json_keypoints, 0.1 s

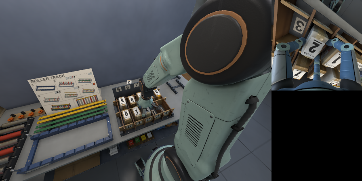R 298 -53 960, -1 0 -100, 18 98 0, 60, tips 0 -42 147, 31 19 146, -31 19 147. Base. Head -30 47. Camera 40 170 1528, 58 -34 -74, -51 -86 0
{"arm": {"points": [298.1, -52.7, 1080.0, 290.3, -92.5, 960.2, 304.8, -13.7, 959.9], "thumb": [0.0, -42.0, 147.1], "index": [30.5, 18.8, 146.1], "middle": [-31.0, 18.8, 146.7]}, "base": [0.0, 0.0, 0.000], "head": [-0.531, 0.828]}

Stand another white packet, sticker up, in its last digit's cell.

{"arm": {"points": [298.4, -52.9, 1078.8, 289.6, -97.0, 958.9, 305.8, -9.3, 958.6], "thumb": [0.0, -46.5, 147.1], "index": [36.7, 21.7, 146.1], "middle": [-37.0, 21.7, 146.6]}, "head": [-0.531, 0.826]}
